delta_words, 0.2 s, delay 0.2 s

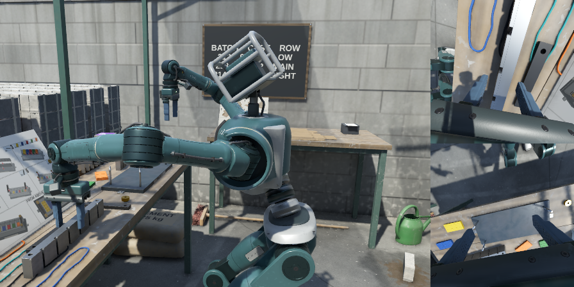R -191 191 1445, 0 100 0, -17 0 -99, 110. L -403 423 867, 1 100 0, -99 1 12, 54. Base. Camera 475, 0 21 98, 100 -2 0

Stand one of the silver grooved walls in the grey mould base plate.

R right 0 L down 10 B500500500
